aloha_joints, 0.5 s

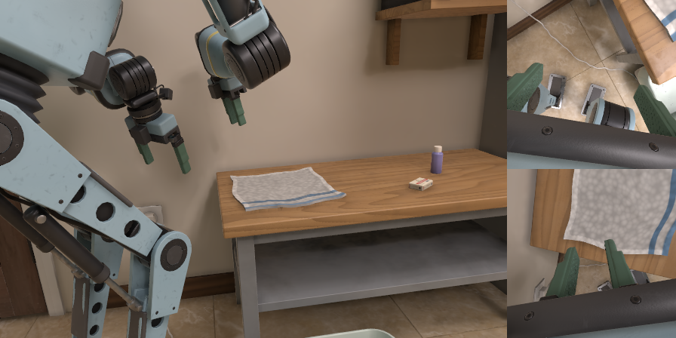R joints 54 11 -58 98 12 -98 77, 441 -53 651, 25 -10 -96, -33 -94 1, 32. L joints 52 4 -102 102 4 -102 105, 196 -39 593, 32 8 -94, 6 -100 -7, 110. Torso joints 381. Camera -341 -722 822, 75 60 -29, 61 -79 -6
[0.906, 0.070, -1.784, 1.780, 0.072, -1.775, 1.826, 1.00, 0.947, 0.197, -1.015, 1.703, 0.218, -1.719, 1.344, 0.29, 0.381]

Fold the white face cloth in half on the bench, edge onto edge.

[0.874, 0.052, -1.829, 1.737, 0.009, -1.776, 1.867, 1.00, 0.965, 0.009, -1.086, 1.516, 0.092, -1.688, 1.460, 0.29, 0.382]
